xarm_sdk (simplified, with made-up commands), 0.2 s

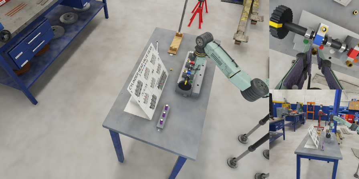R 714 225 183, 0 0 -100, 60 -80 0, 12. Base. Camera 499 1117 1107, 38 -47 -80, -80 -60 -3
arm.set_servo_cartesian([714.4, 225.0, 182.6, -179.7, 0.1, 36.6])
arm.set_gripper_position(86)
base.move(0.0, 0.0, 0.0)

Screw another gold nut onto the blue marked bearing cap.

arm.set_servo_cartesian([714.4, 225.0, 182.6, -179.7, 0.1, 8.7])
arm.set_gripper_position(52)
base.move(0.0, -0.1, 0.0)
